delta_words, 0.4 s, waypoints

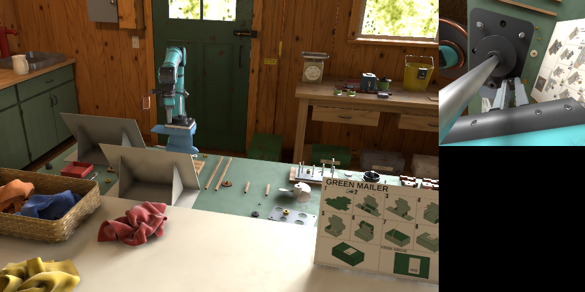R -236 685 1817, 0 100 -1, 21 -1 -98, 13. Base. Camera 967, 1 41 91, 100 -2 0

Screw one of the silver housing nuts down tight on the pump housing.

R away 3 cw 39 close 6 B500500500
